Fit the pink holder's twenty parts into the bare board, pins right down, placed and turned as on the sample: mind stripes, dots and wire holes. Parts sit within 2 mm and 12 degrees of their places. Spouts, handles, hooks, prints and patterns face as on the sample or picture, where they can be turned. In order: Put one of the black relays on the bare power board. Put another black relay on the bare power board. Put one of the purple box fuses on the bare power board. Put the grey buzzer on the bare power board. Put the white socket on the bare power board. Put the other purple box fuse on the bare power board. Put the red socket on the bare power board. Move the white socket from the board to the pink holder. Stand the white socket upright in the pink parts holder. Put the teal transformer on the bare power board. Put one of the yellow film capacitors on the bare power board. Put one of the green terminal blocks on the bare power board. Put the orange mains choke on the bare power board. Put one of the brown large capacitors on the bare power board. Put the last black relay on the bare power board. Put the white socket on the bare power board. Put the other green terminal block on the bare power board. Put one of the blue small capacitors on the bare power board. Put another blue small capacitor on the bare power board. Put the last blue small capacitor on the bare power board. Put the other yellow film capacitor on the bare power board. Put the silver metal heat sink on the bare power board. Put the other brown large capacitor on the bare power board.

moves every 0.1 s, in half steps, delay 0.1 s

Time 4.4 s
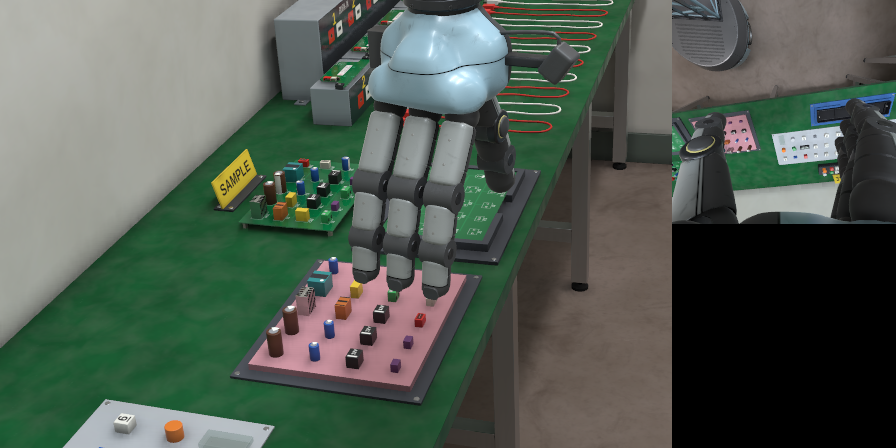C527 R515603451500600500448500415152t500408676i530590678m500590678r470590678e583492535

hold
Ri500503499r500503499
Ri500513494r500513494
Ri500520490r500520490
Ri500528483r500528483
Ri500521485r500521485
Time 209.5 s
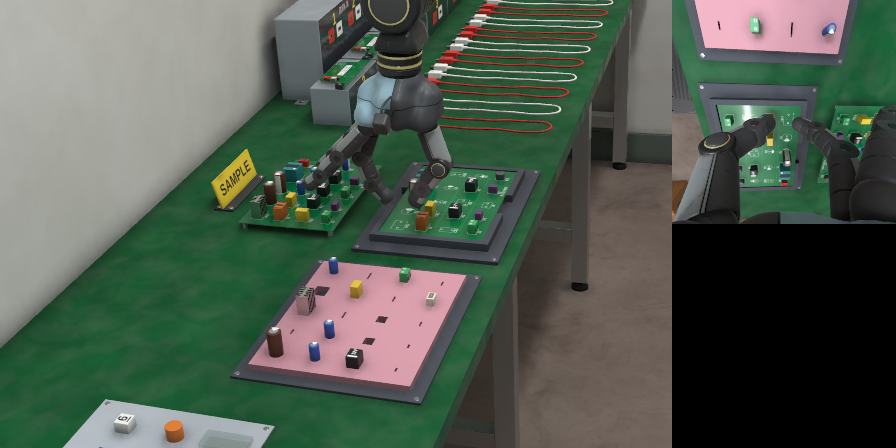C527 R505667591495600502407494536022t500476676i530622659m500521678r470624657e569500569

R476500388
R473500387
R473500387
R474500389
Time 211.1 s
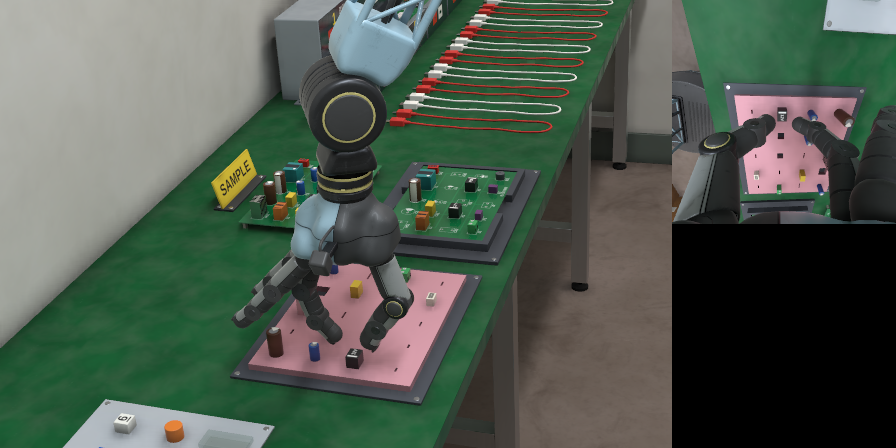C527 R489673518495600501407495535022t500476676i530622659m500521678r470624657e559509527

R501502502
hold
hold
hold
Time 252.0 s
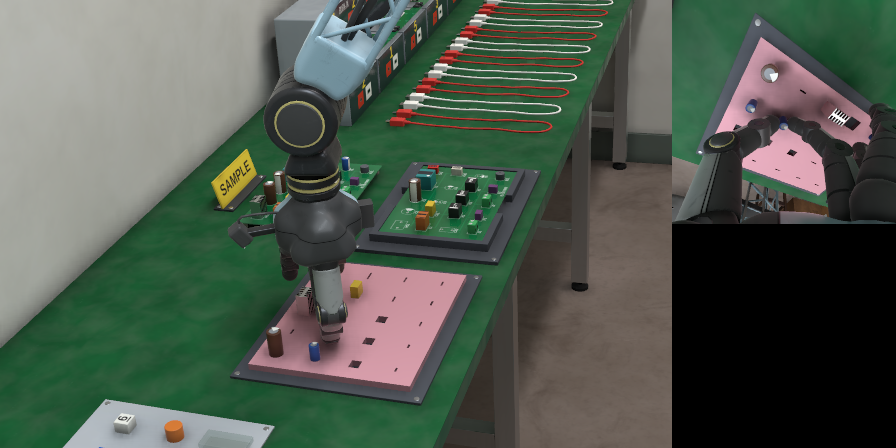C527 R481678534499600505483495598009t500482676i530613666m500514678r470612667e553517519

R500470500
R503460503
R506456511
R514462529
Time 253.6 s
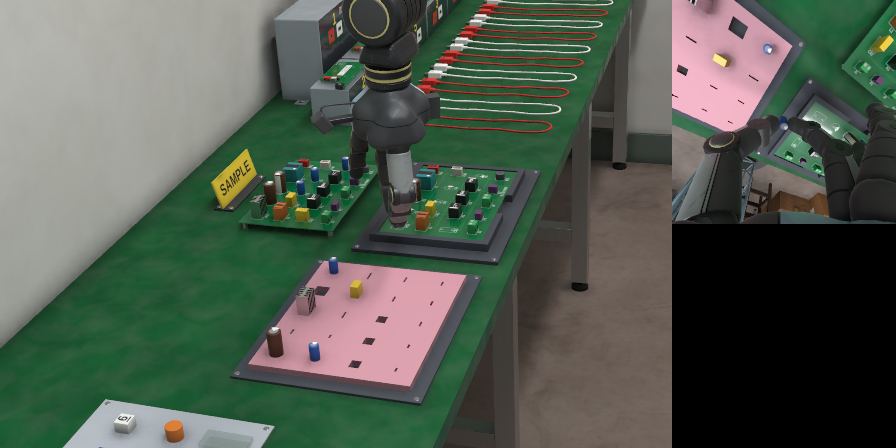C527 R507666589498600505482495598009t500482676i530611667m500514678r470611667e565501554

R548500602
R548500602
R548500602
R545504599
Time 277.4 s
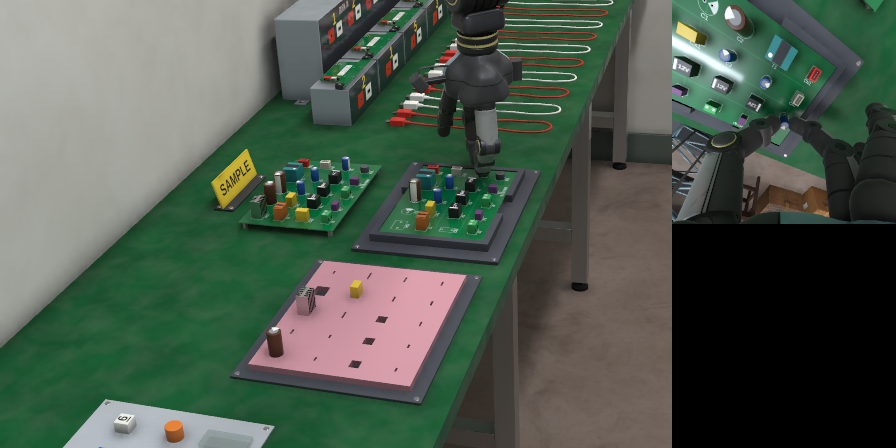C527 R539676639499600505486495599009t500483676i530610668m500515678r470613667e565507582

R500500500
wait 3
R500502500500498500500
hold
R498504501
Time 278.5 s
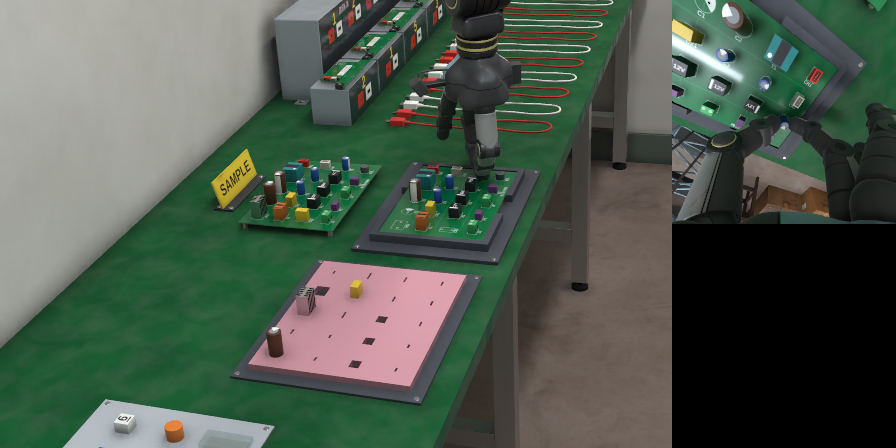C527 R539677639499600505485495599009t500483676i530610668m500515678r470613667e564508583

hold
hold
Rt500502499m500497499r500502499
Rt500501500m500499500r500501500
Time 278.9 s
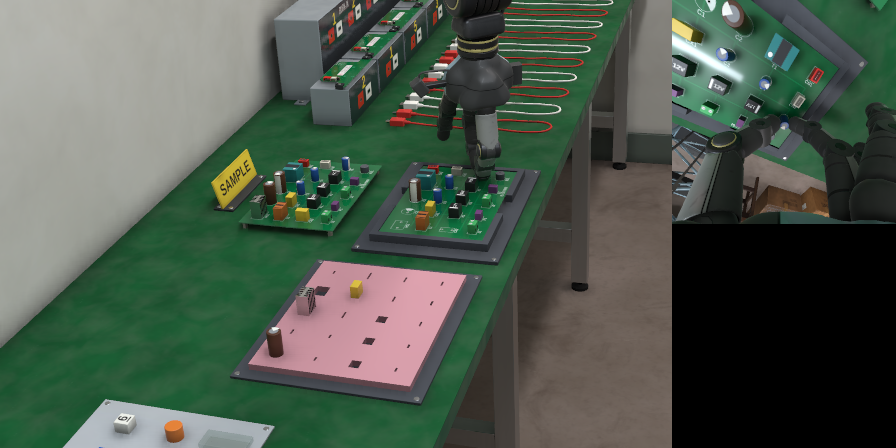C527 R539677639499600505485495599009t500483676i530610668m500515678r470613667e564508583

Rt500499500m500501500
hold
Rt500498500m500501500
Rt500498500m500501500
Rt500496500m500503500
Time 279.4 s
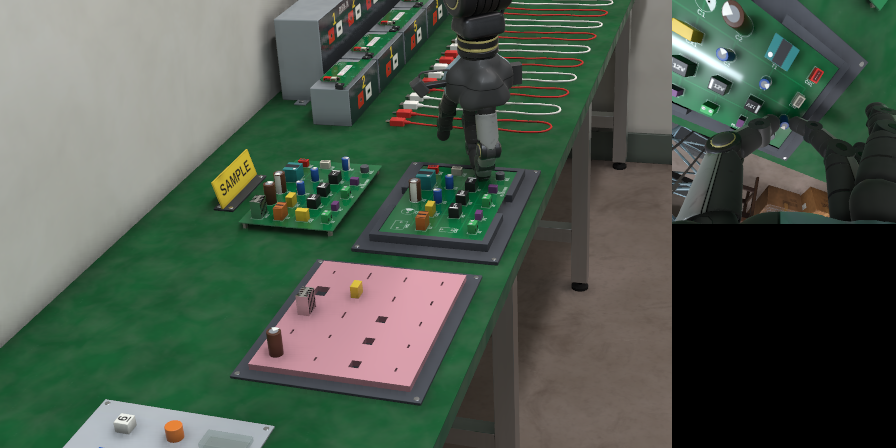C527 R539677639499600505485495599012t500482676i530610668m500517678r470613667e564508583

Ri500503498r500503498
Ri500508494m500501500r500507494
Rt500499500i500511492
Ri500510492r500508493
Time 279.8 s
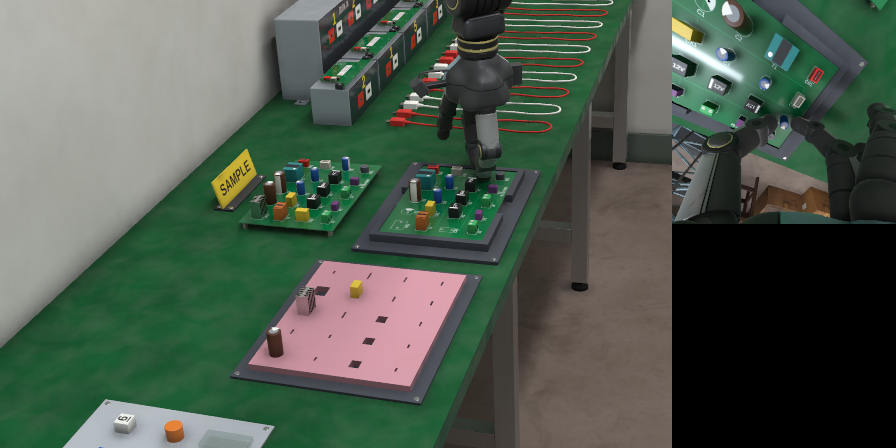C527 R539677639499600505485495599017t500479676i530613666m500519678r470615665e564508583

Ri500506495r500507494
R500496500i500503497
R500488500i500502498
R497476497
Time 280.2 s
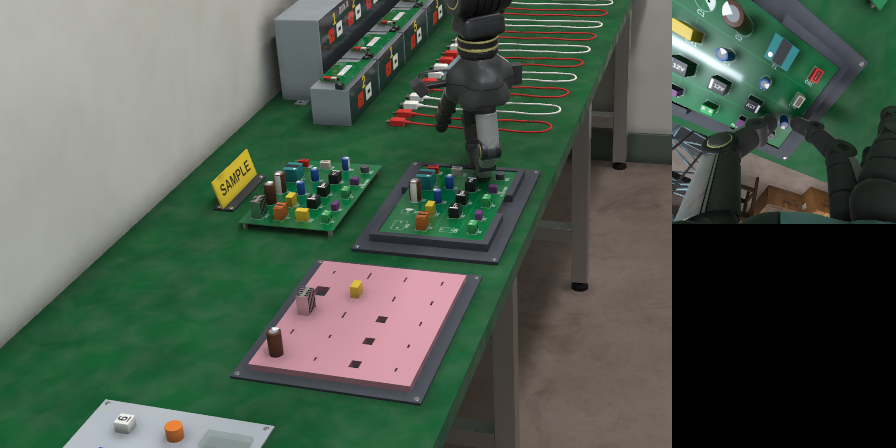C527 R539676639499600505485495599017t500478676i530623658m500519678r470624658e565507582

R495466491500498500500i500501499r500501499
R486462477502490499500
R475466456500482500500
R462476435500476500500
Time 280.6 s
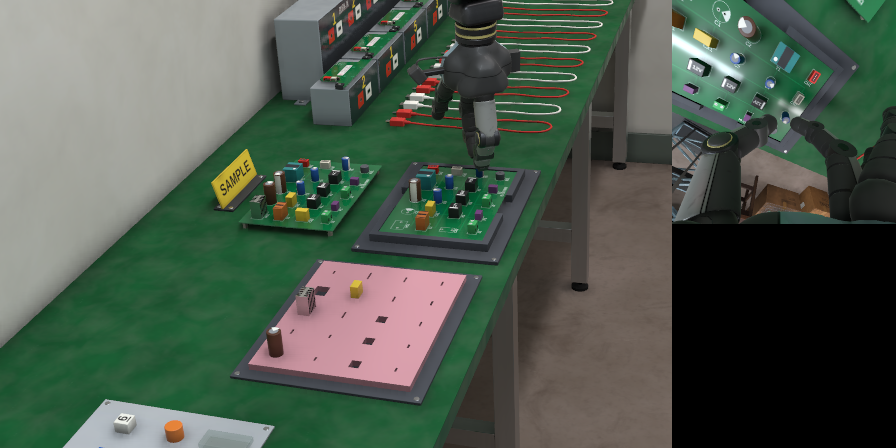C527 R537670636499600505480495598017t500478676i530624657m500519678r470624657e568503576

R450486419500470500500
R445496409500466500500
R444500405500464500500
R444500405499464498500
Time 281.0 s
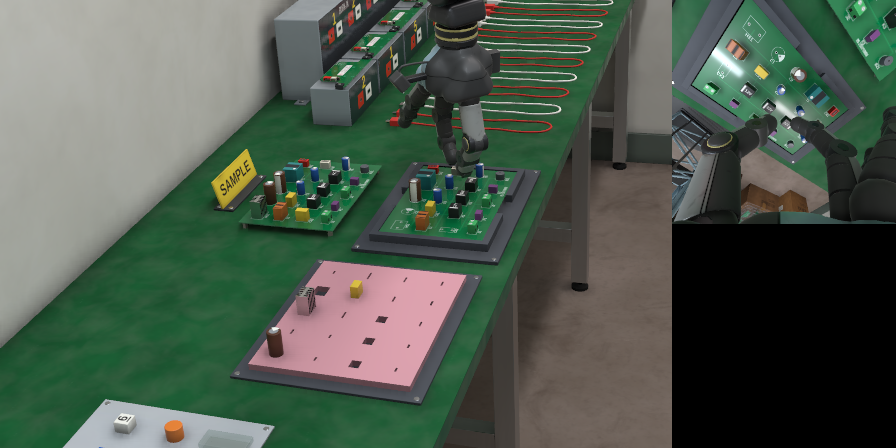C527 R526667618497600505459494591017t500478676i530624657m500519678r470625657e568500566

R442500405500464500500
R442500405498466501500e491502454
R444500407498466501500
R444500405498464501500
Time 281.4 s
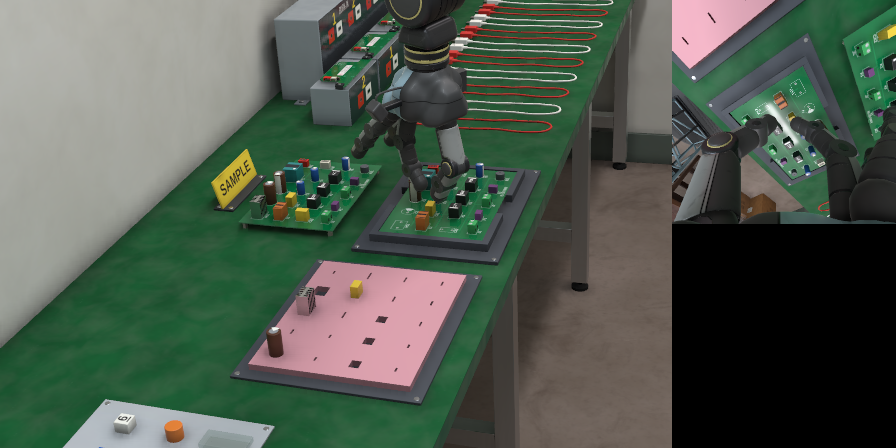C527 R514667599497600504437495578017t500478676i530624657m500519678r470625657e566501556

R442500405500464500500
R444498407500464500500
R444500405500464500500
R445500409498466501500
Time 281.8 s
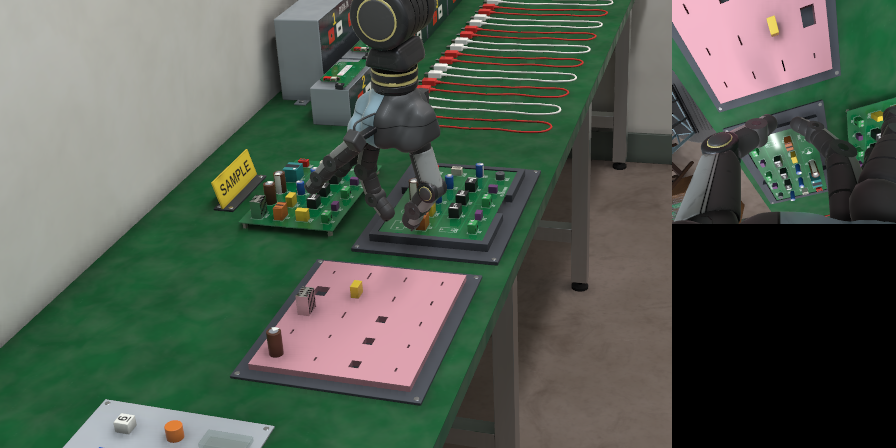C527 R502667579496600504419495559017t500478676i530624657m500519678r470625657e564502547

R446504412498468501500
R454508425498472501500
R464516442498478501500
R478520465498486501500
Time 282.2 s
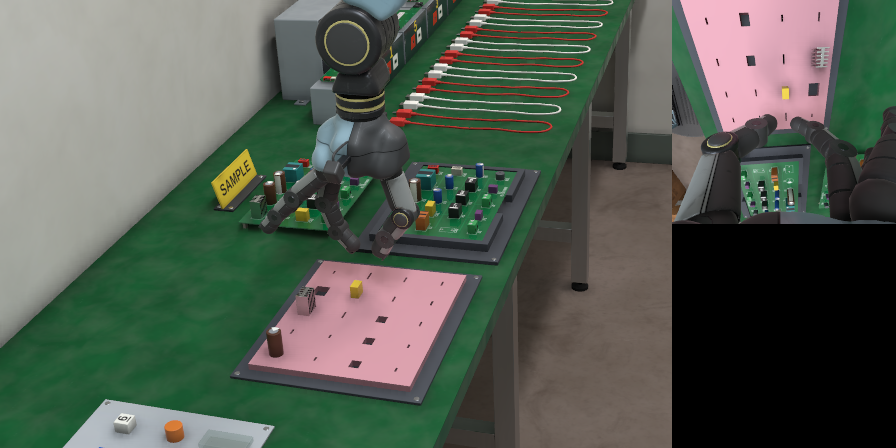C527 R493668563496600502409495541017t500478676i530624657m500519678r470625657e562505543

R491522484
R498518494501498502500
R500512500
R500506500
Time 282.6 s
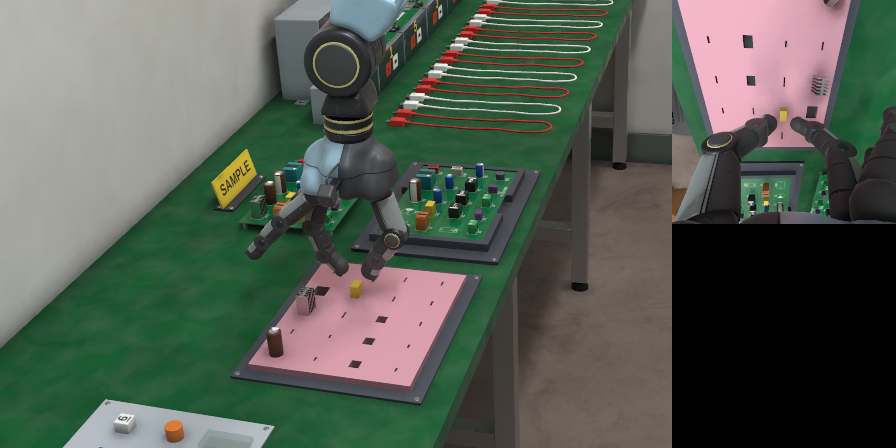C527 R490673558495600502406495535017t500478676i530624657m500519678r470625657e558508541

hold
hold
hold
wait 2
R500502500
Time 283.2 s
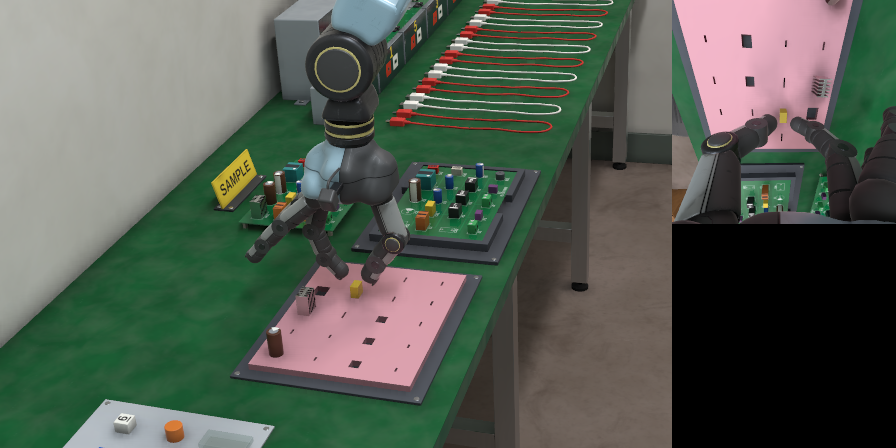C527 R490673558495600502406495535017t500478676i530624657m500519678r470625657e557508541

R500504500
R500510500498500501500
R500514500
R500518500
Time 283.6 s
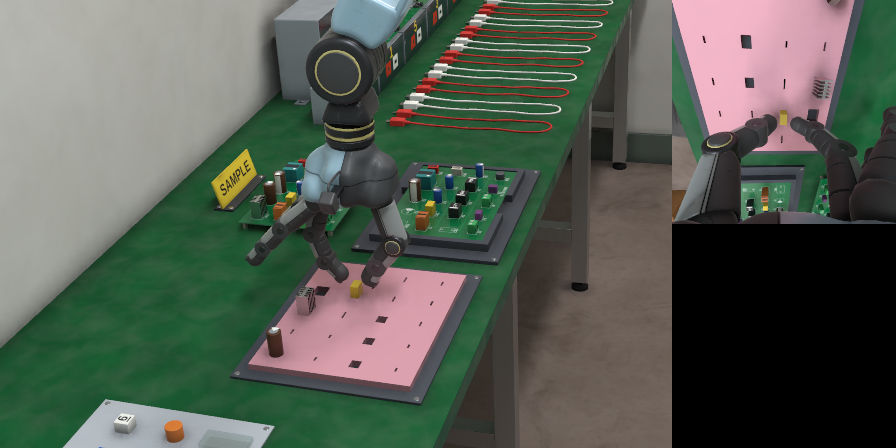C527 R490674557495600501406495535017t500478676i530624657m500519678r470625657e557509542

R500518500
R500514500
hold
hold
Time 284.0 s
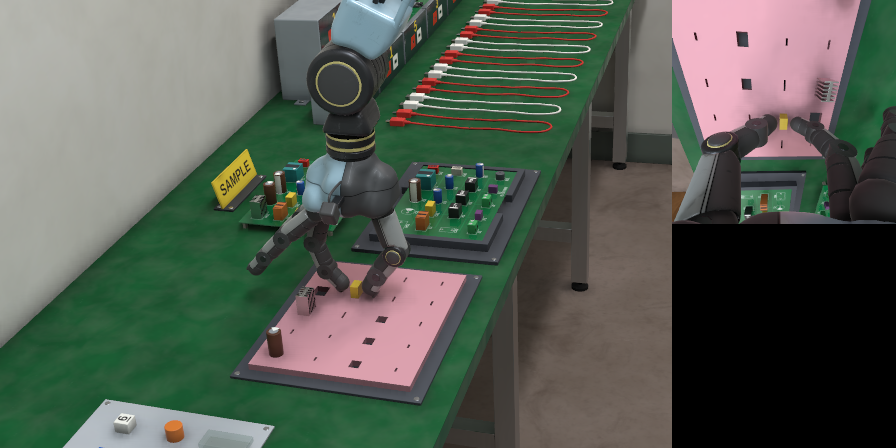C527 R490678558495600501406495535017t500478676i530624657m500519678r470625657e554511543

R500500500
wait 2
Rt500503500m500498500
Rt500507500m500494500
hold
Rt500507500m500494500
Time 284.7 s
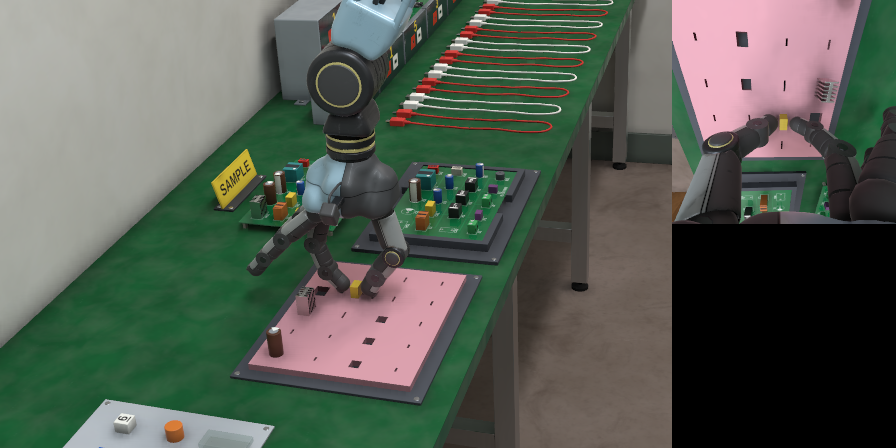C527 R490678558495600501406495535010t500482677i530624657m500516678r470625657e554511543

Rt500502499m500498499
Rt500504498i500496503m500494497r500496503
Rt500503498i500494505r500493506
Rt500505498i500494505m500493497r500493506
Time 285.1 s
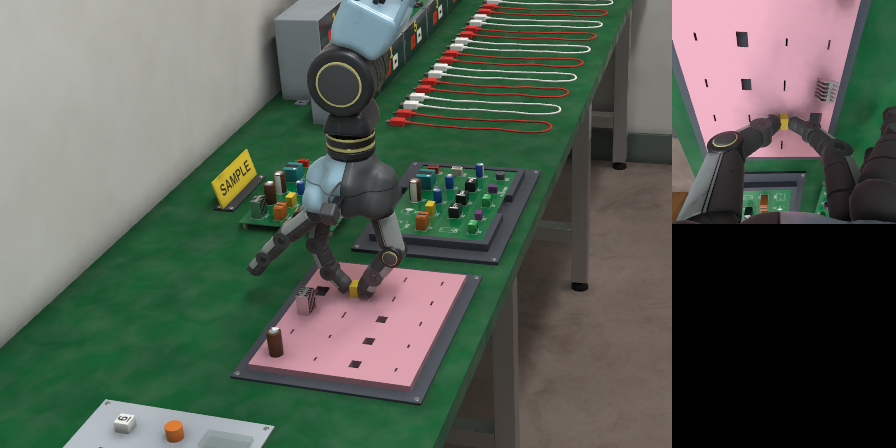C527 R490678558495600501406495535007t500484676i530622659m500515678r470622659e554511543

Ri500495504m500493498r500494505
Ri500495504r500493505
Ri500495504r500494504
Ri500495504
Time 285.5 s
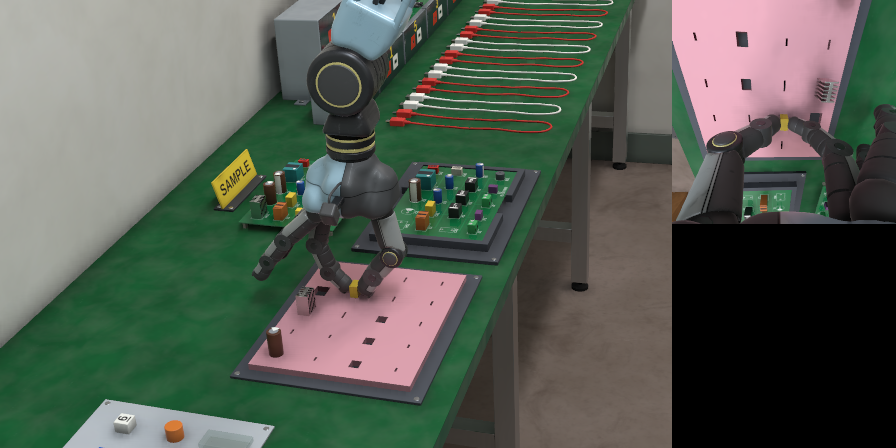C527 R490678558495600501406495535007t500484676i530616664m500514678r470614665e554511543

R502496499
R502490499i500497502r500498501
R500480500
R500470500
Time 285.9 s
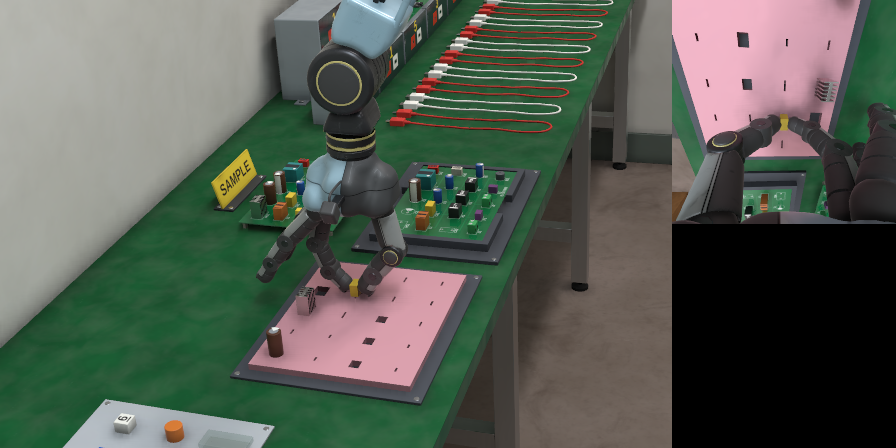C527 R490676557495600501406495535007t500484676i530611667m500514678r470611667e556510543

R503460503500496500500
R509456510500488500500
R521464525500474500500
R530476539500460500500
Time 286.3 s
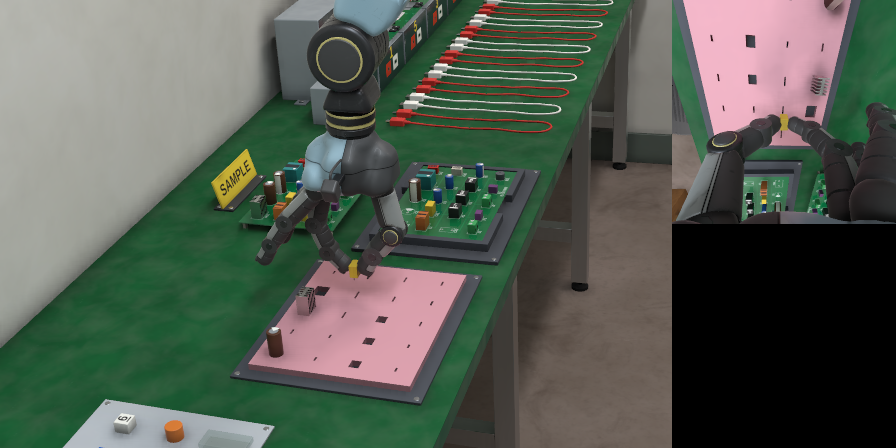C527 R491668559494600501405494529007t500484676i530611668m500514678r470610668e562504545

R540486550499446498500e524480555
R546494557499436498500
R549500560500432500500
R550500562500432500500
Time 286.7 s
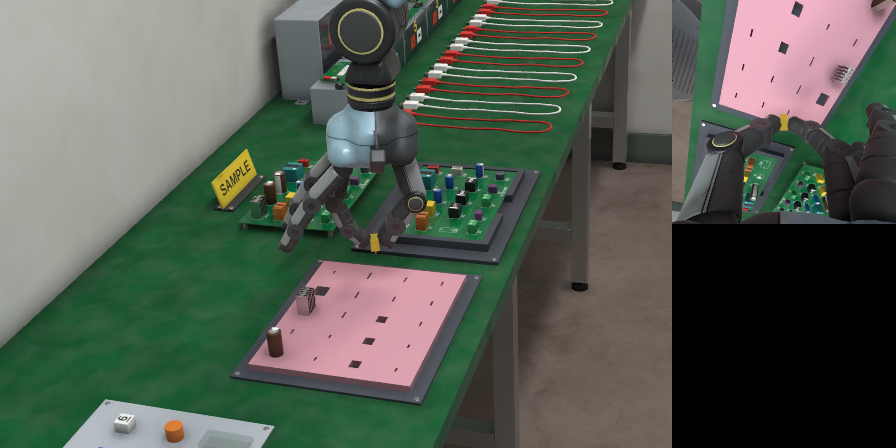C527 R499666569495600499401495489007t500484676i530611668m500514678r470610668e567500558

R549500560500434500500
R548500558500434500500
R548500558500434500500
R549500560501434497500
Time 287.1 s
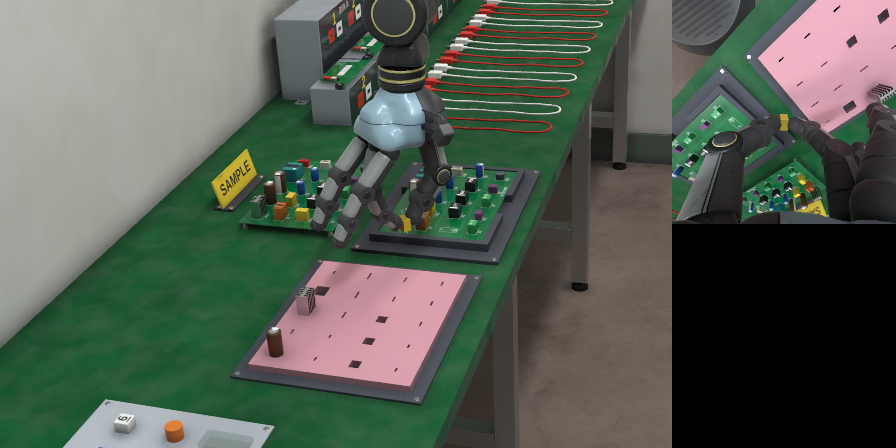C527 R510666581495600496418494443007t500484676i530611668m500514678r470610668e574498574

R547504558501434497500
R543512553500438500500
R538520546500448500500
R528526533500464500500
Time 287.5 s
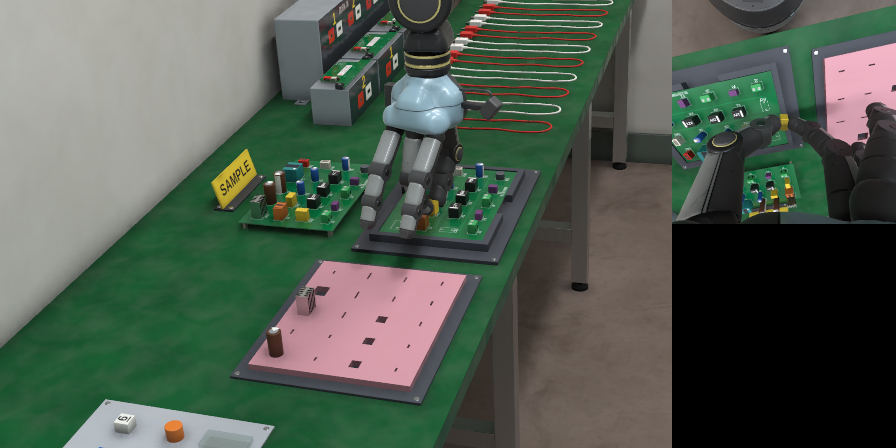C527 R519667593497600495452494412007t500484676i530611668m500514678r470610668e579499586

R514530518500478500500
R507530508500490500500
R503526501
R499516498
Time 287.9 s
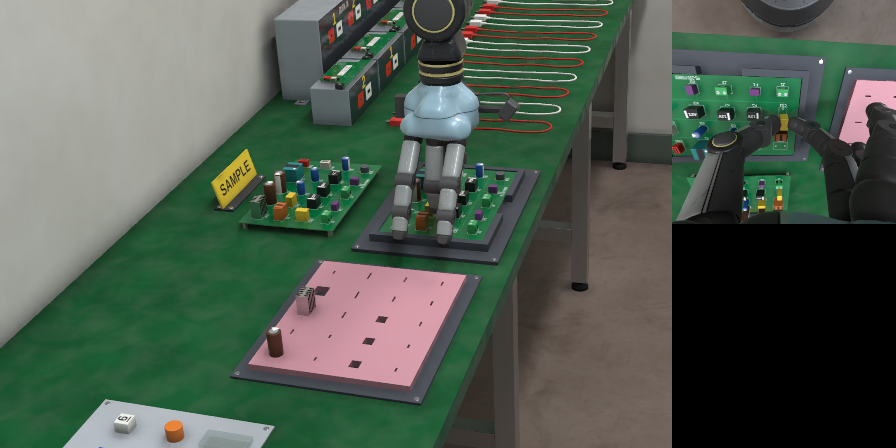C527 R522673597498600495465494406007t500484676i530611668m500514678r470610668e577501591

R500506500
hold
hold
R500500500
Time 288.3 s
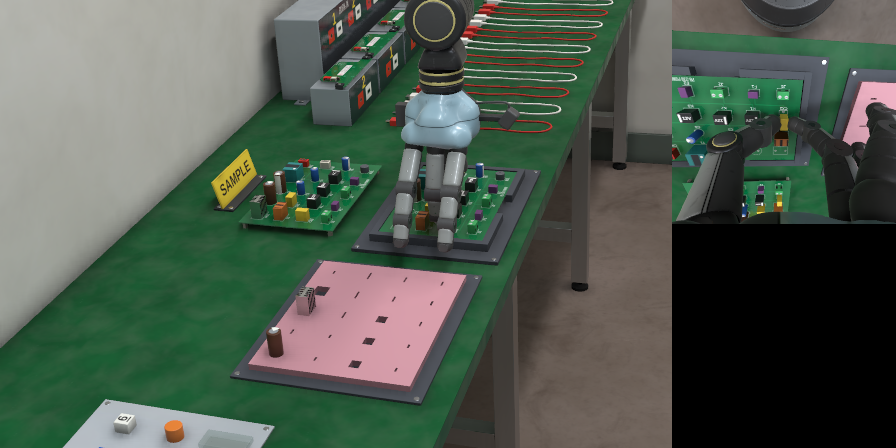C527 R522675597498600495465494407007t500484676i530611668m500514678r470610668e576503591

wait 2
R500502500
R500504500499500498500
R502506499
R502506499
R500504500
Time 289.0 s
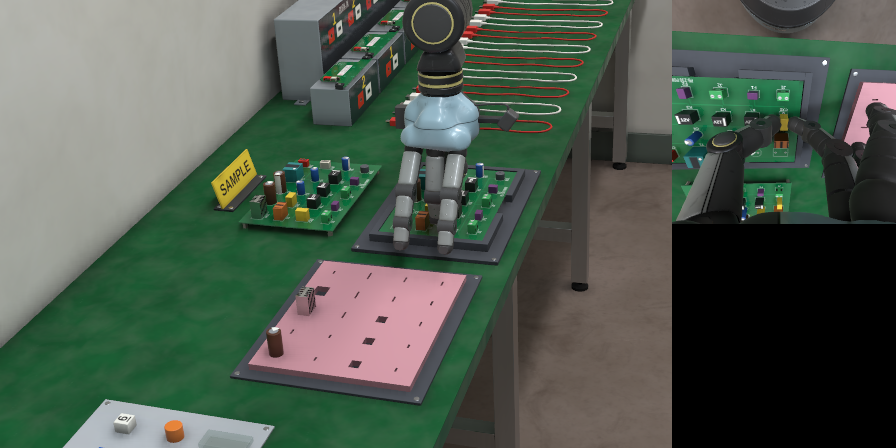C527 R522676597499600495465494407007t500484676i530611668m500514678r470610668e575503592

R500504500
R500504500
hold
hold
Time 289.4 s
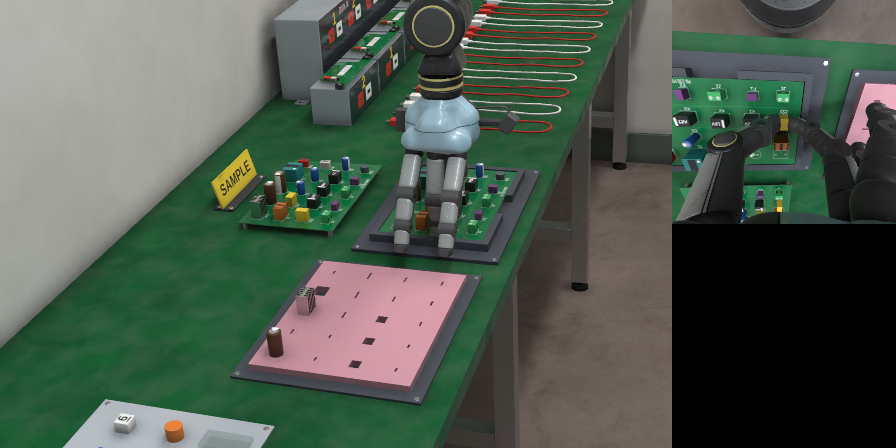C527 R522677597499600495465494407007t500484676i530611668m500514678r470610668e574504592

hold
Rt500503499m500496498
Rt500501500m500499500
Rt500499500m500501500
hold
Rt500499500m500501500
Rt500498500m500501500
Rt500495500m500504500
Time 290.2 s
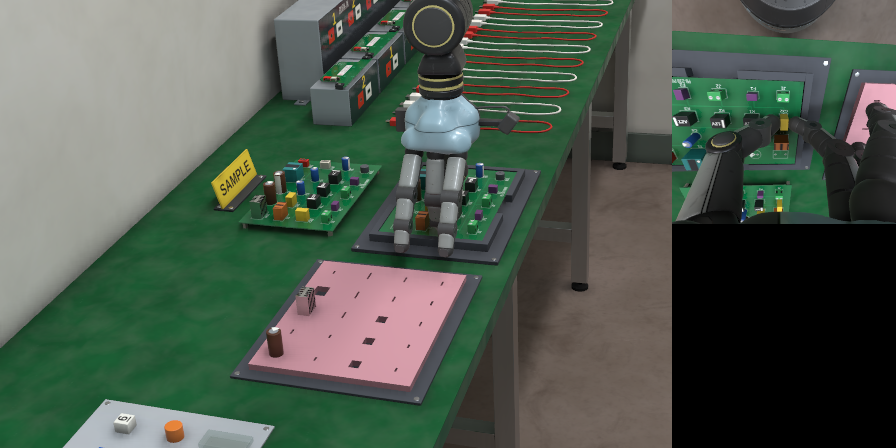C527 R522677597499600495465495407010t500483676i530611668m500516679r470610668e574504592

Rt500491499i500506496m500507499r500507496
Rt500487499i500510493m500509499r500510493
Rt500491499i500511492r500510492
Rt500494500i500508494m500503500r500507494
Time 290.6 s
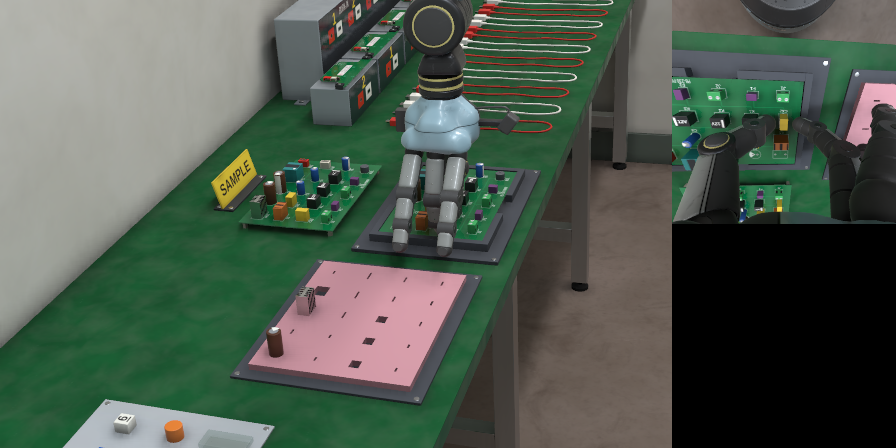C527 R522677596499600495465495407026t500475675i530620661m500524678r470619662e574504592

R501502502t500495501i500504496r500505496
Ri500502498r500504497
Ri500503497
R501498502t500495502
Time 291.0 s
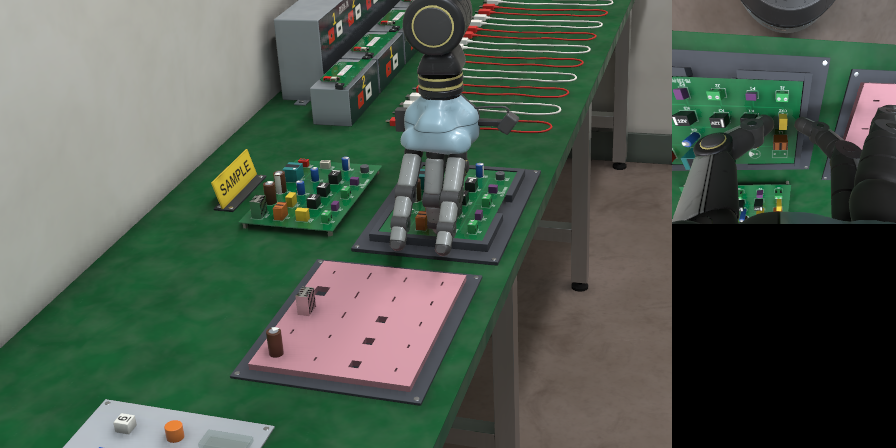C527 R522677596499600495465495406028t500474675i530621661m500525678r470624657e574504591

R501488502i500505496
R497478497t500495502
R487466487t500501500i500503497
R472462471
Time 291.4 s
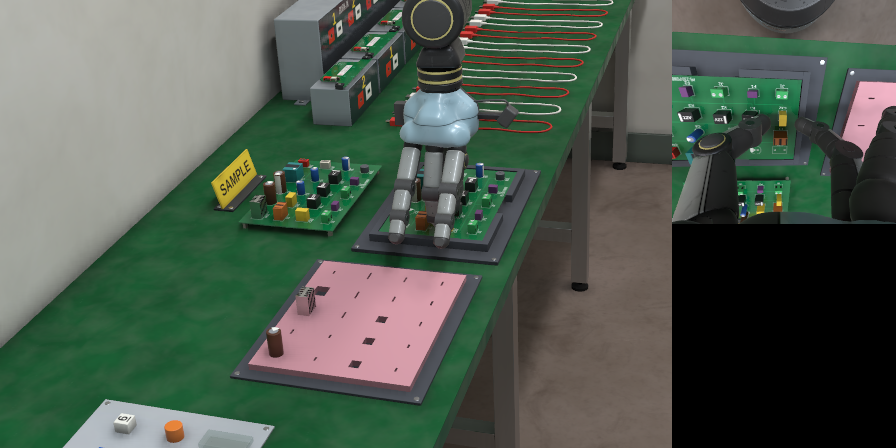C527 R521673596499600495465495407032t500470677i530625657m500525678r470625657e577501590

R451466453t500503499
R433474438502500499500
R421486427e459508446
R418494422
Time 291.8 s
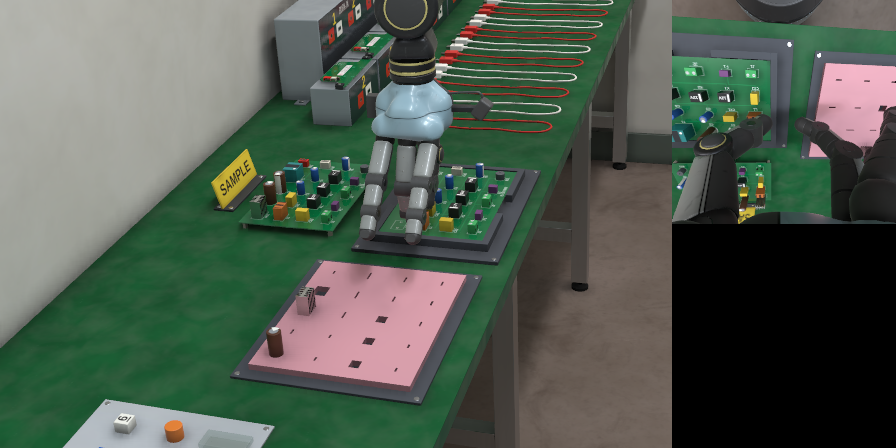C527 R511667586499600496465495407030t500472676i530625657m500525678r470625657e575500584

R417500420
R418500424502500499500
R418500422
R418500422
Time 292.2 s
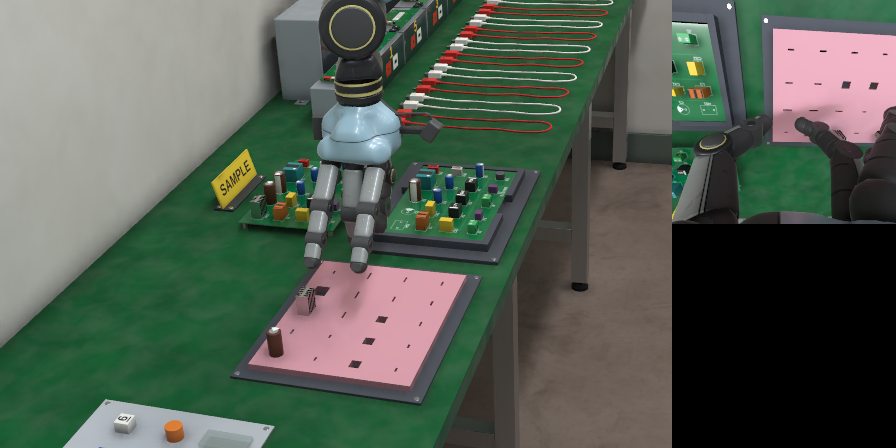C527 R491667567500600497465497407030t500472676i530625657m500525678r470625657e562506571

R421500425501500502500
R427502431
R444506445501500502500
R463512464
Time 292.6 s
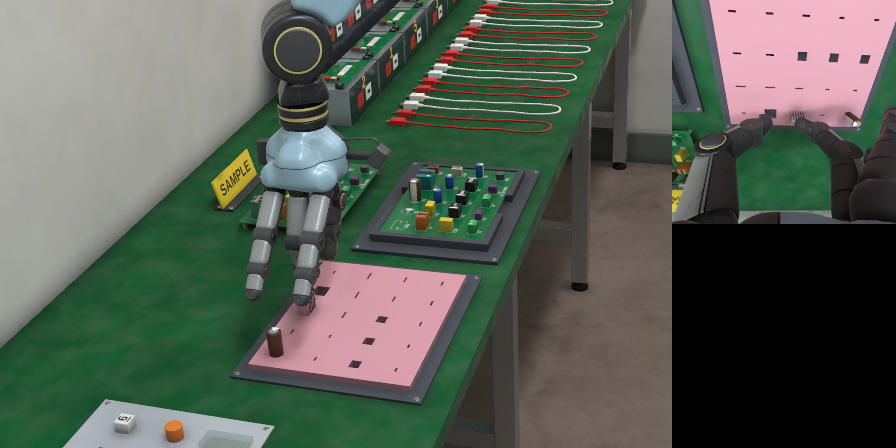C527 R477668553500600497465498407029t500472676i530625657m500525678r470625657e554512564

R480514483
R492514494
R499508498
R502504499
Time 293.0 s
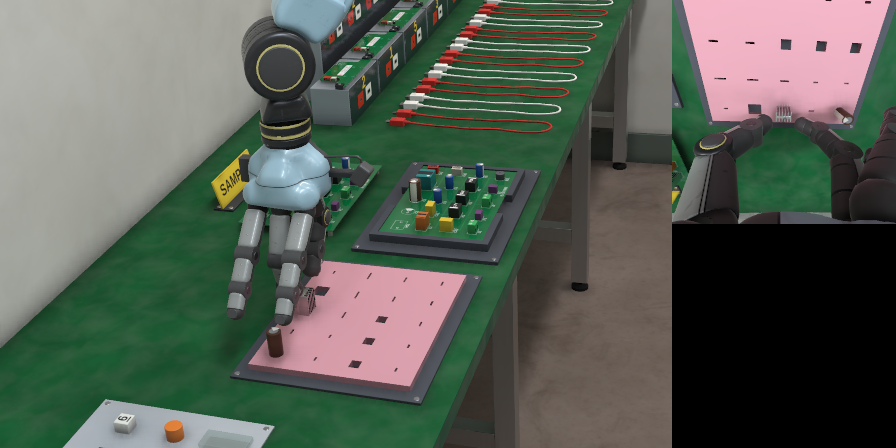C527 R474670550500600497465497407029t500472676i530625657m500525678r470625657e551514563

hold
hold
hold
hold
hold
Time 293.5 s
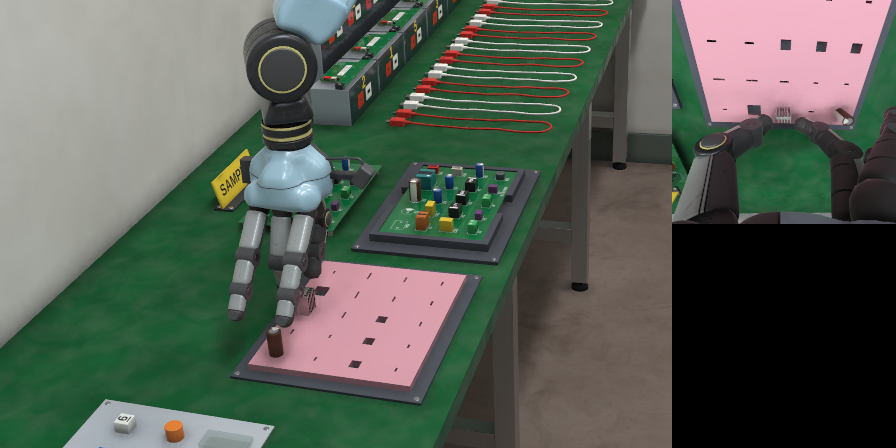C527 R474670550499600497465497407029t500472676i530625657m500525678r470625657e551514563

hold
R500504500
R500510500
R502516499
R502520499502498499500
R503522501
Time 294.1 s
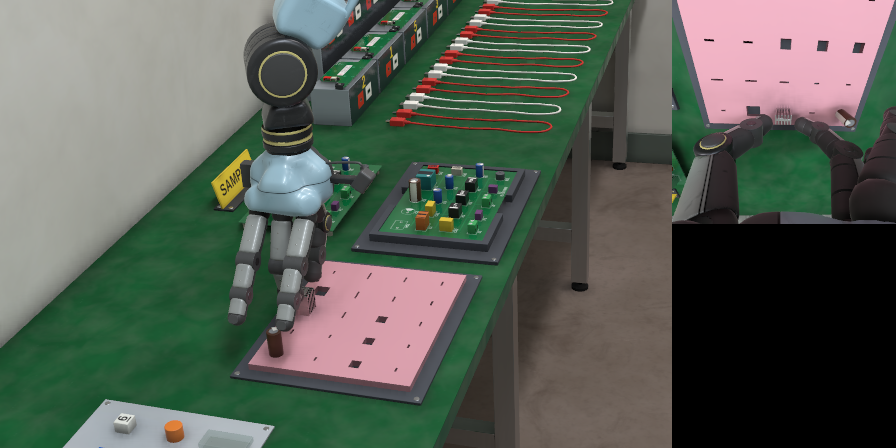C527 R474673550500600497465497406029t500472676i530625657m500525678r470625657e549516562

R500522500
R501518502
R500512500
R500508500
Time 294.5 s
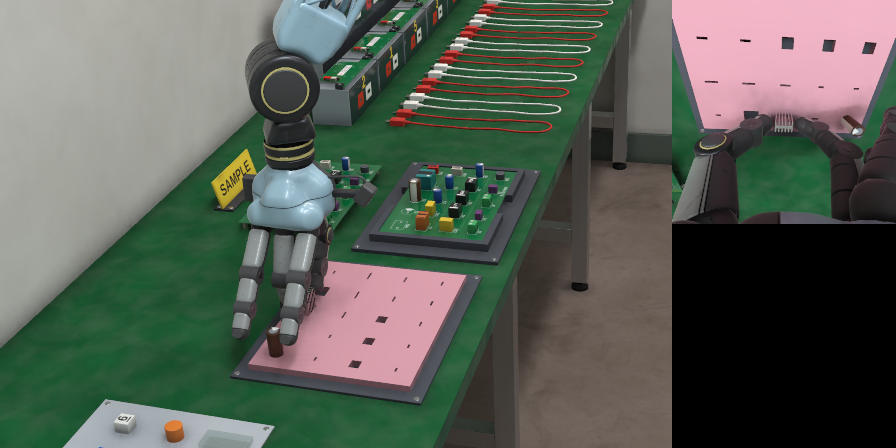C527 R474677550500600498465498406029t500472676i530625657m500525678r470625657e547518562

hold
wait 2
Rt500503500m500497500
Rt500505500m500495500
hold
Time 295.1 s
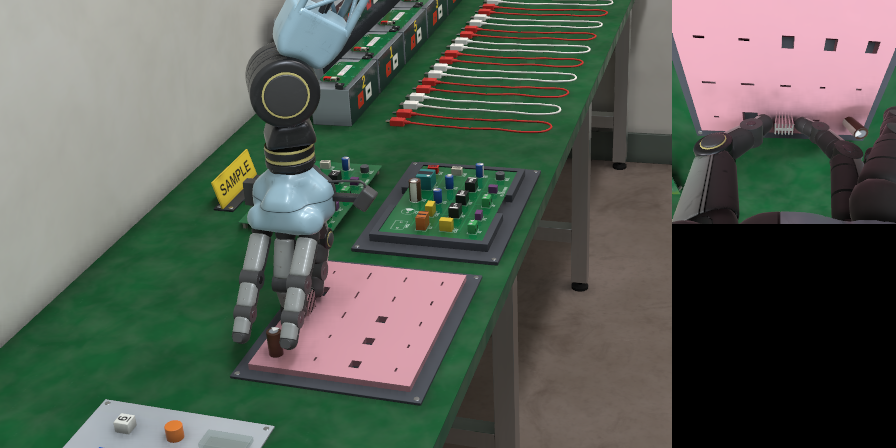C527 R474678550500600498465498406027t500473676i530625657m500524678r470625657e547518562

Rt500505500m500495500
Rt500499500m500499500
Rt500502499i500497503m500496498r500497503
Ri500493506r500494505
